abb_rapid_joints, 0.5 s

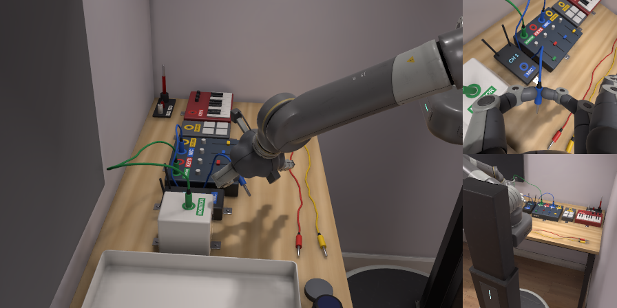R joints -86 68 -60 102 -141 -48 -8, 558 238 941, 35 -49 -79, -71 -69 12, 5, tips 0 -17 157, 30 121 160, 0 12 160, -30 123 158. Torso joints 850. Base. Camera 436 1127 1564, 13 -83 -54, -98 -18 4
MoveAbsJ [-86.0,68.4,-59.8,101.7,-140.8,-47.8,-8.1], vmax, fine, tool0;
g_MoveTo 5.3;
Set_thumb [0.0,-17.0,157.2];
Set_index [30.3,120.8,160.4];
Set_middle [0.0,11.7,160.0];
Set_ring [-30.3,123.1,158.4];
Set_torso [850.2];
Set_base [0.0,0.0,0.0];

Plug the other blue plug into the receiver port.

MoveAbsJ [-84.9,84.7,-66.7,93.5,-140.2,-47.9,-2.8], vmax, fine, tool0;
g_MoveTo 0.0;
Set_thumb [0.0,-1.7,148.5];
Set_index [30.3,126.0,155.1];
Set_middle [0.0,-13.4,143.3];
Set_ring [-30.3,126.9,154.5];
